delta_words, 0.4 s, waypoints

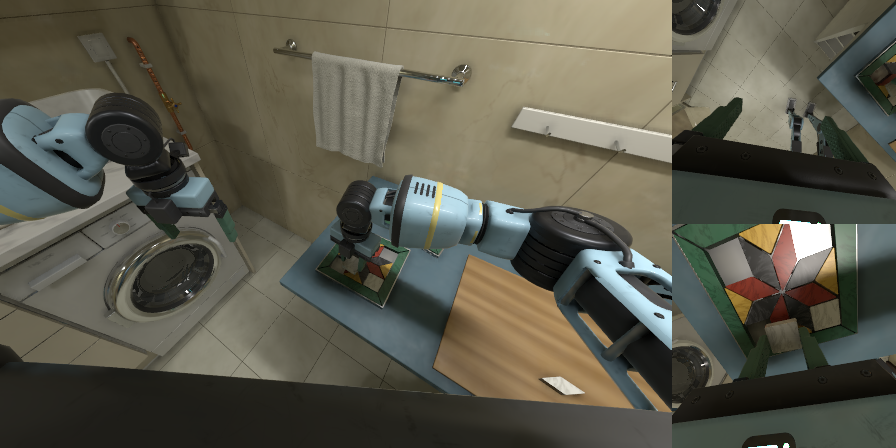R 45 511 320, 1 100 0, 80 -1 -59, 42. L -264 342 278, 0 100 0, 100 0 -6, 110. Base. Camera 1353, 0 75 66, 100 0 0

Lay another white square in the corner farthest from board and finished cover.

R left 32 down 11 away 20 tipaway 1 ccw 5 close 6 L right 0 B500500500
